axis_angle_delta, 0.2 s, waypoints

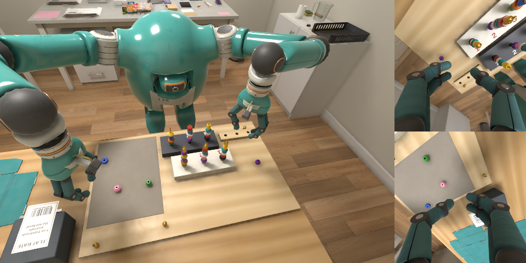R 560 -282 173, 0 0 -100, 89 -46 0, 22, tips 0 -21 146, 12 19 147, -12 19 147. L 472 177 178, 1 1 -100, -71 -71 -1, 35, tips 0 28 145, 12 -25 146, -12 -24 146. Base. Camera 840 -95 622, -65 20 -74, 24 97 5

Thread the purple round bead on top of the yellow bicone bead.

right position: 0.0 0.0 0.0; thumb: 0.0 0.0 0.0; index: 0.0 0.0 0.0; middle: 0.0 0.0 0.0
left position: 1.2 2.7 -0.1; rotation: 0.82 -0.43 0.39 0.2; gripper: 3.2; thumb: 0.0 -0.3 0.0; index: 0.0 0.2 0.0; middle: 0.0 0.2 0.0
